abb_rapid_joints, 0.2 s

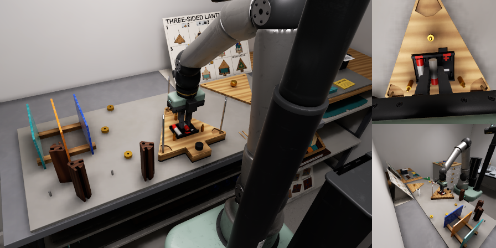R joints 13 8 13 127 -3 45 1, 412 -7 71, 0 0 -100, 0 -100 0, 13. Torso joints 462. Base. Camera -210 366 660, 66 -40 -63, -48 -88 6
MoveAbsJ [13.4,8.3,13.1,127.0,-2.5,44.8,1.3], vmax, fine, tool0;
g_MoveTo 12.9;
Set_torso [461.8];
Set_base [0.0,0.0,0.0];

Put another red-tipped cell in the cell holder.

MoveAbsJ [13.4,8.7,13.1,127.3,-2.7,44.2,1.5], vmax, fine, tool0;
g_MoveTo 8.5;
Set_base [0.0,-0.3,0.0];
